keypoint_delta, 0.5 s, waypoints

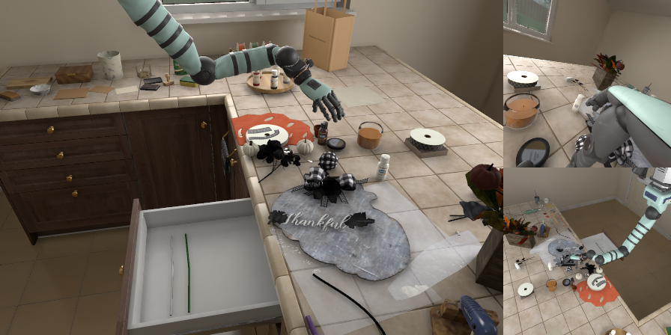R 267 569 1120, 32 95 0, 62 -21 -76, 96, tips 15 -12 123, 26 105 124, 5 106 125, -16 106 122, -40 102 103. Base. Camera 1672, 0 59 81, 100 0 0

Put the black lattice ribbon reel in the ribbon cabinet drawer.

R564467506414497469490523574
